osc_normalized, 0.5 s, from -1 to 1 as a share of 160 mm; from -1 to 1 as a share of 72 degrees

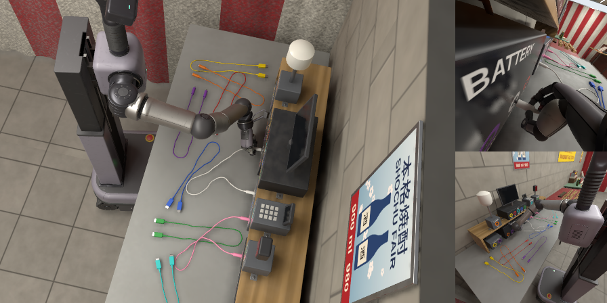R 568 -170 32, 47 -13 -87, -27 -96 -1, 1, tips 12 30 89, 16 48 91, 5 38 53, -9 36 47. Base. Camera 324 -1004 1816, 6 42 -91, 100 0 7

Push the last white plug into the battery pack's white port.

[0.042, 0.007, 0.003, 0.000, 0.000, 0.000, 1.00, 0.003, 0.007, -0.005, 0.006, -0.001, -0.002, 0.000, 0.000, 0.000, 0.000, 0.000, -0.007, 0.000, 0.000, 0.000]
